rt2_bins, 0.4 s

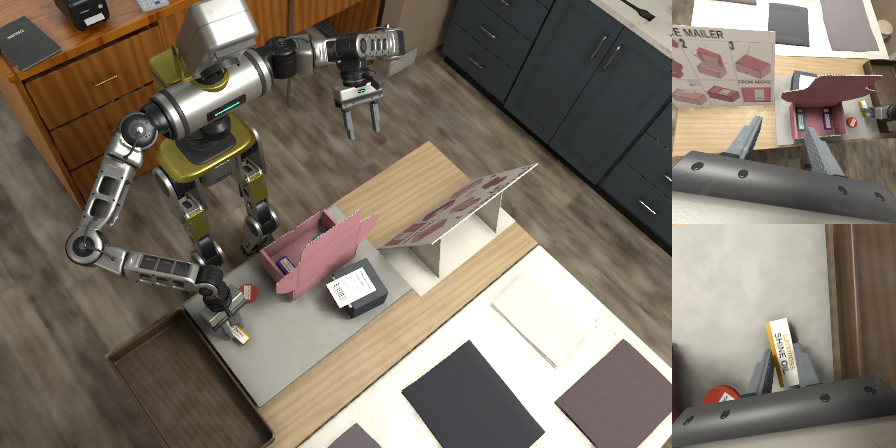R 492 -268 33, 34 5 -94, 15 -99 0, 27. L 385 222 395, 56 -15 -82, -26 -97 0, 60. Base. Camera 995 -516 1546, -33 38 -86, 64 76 9

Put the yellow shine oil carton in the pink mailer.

0 127 128 134 128 128 128 215 128 128 128 128 128 128 117 128 128 128
